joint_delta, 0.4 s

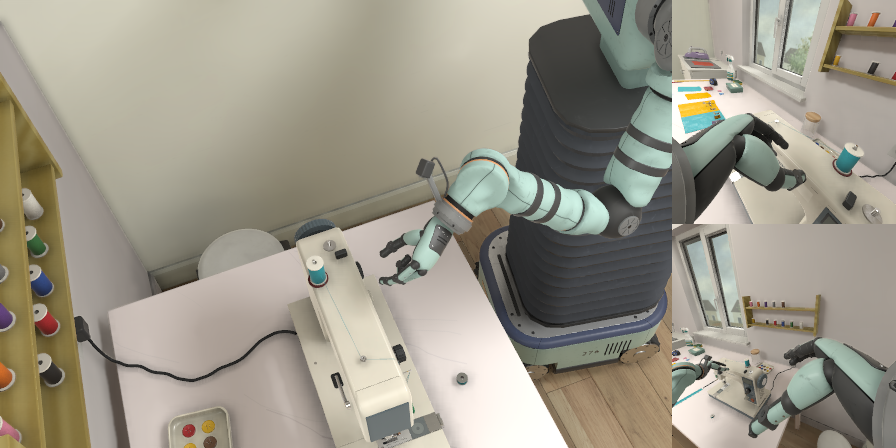R joints 69 67 -32 122 -109 63 -123, 418 -63 562, -11 75 -65, 96 25 13, 81, tips 13 -10 103, 18 89 104, 3 90 105. L joints 19 18 14 112 19 -90 118, 544 403 312, 79 -20 -58, -21 -98 5, 22, tips 13 -16 105, 13 -63 105, 5 -36 62. Torso joints 346. Camera 603 1044 1298, 0 -60 -80, -98 14 -11

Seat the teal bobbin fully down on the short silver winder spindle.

R501500499499500500499500 L328492507595458571518499t500500500i500500500m500500500
